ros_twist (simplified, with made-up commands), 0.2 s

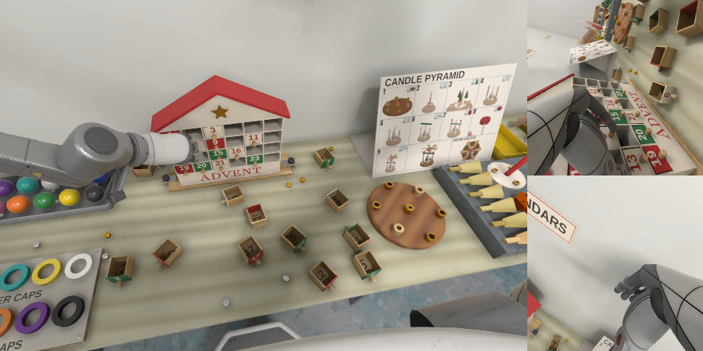R 579 -325 581, 0 0 -100, 100 0 0, 104, tips 9 -10 133, 24 112 135, 6 109 135, -11 111 132. L 583 108 172, 63 0 -78, -1 100 0, 34, tips 13 -16 134, 17 -85 135, 7 -47 80, -11 -43 71. Base. Camera 128 -14 660, 59 -11 -80, -18 -98 0

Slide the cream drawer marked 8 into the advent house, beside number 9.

right_twist: {linear: {x: 0.000, y: 0.000, z: 0.000}, angular: {x: 0.00, y: 0.00, z: 0.00}}
right_gripper: {position: 0.078}
right_thumb: {thumb_x: 0.000, thumb_y: 0.000, thumb_z: 0.000}
right_index: {index_x: -0.023, index_y: 0.000, index_z: -0.005}
right_middle: {middle_x: -0.001, middle_y: -0.235, middle_z: -0.190}
right_ring: {ring_x: 0.000, ring_y: -0.294, ring_z: -0.169}
left_twist: {linear: {x: 0.000, y: 0.000, z: 0.000}, angular: {x: 0.00, y: 0.00, z: 0.00}}
left_gripper: {position: 0.035}
left_thumb: {thumb_x: 0.000, thumb_y: 0.000, thumb_z: 0.000}
left_index: {index_x: 0.000, index_y: 0.000, index_z: 0.000}
left_middle: {middle_x: 0.000, middle_y: 0.000, middle_z: 0.000}
left_ring: {ring_x: 0.000, ring_y: 0.000, ring_z: 0.000}
cmd_vel: {linear: {x: 0.000, y: 0.000}, angular: {z: 0.00}}
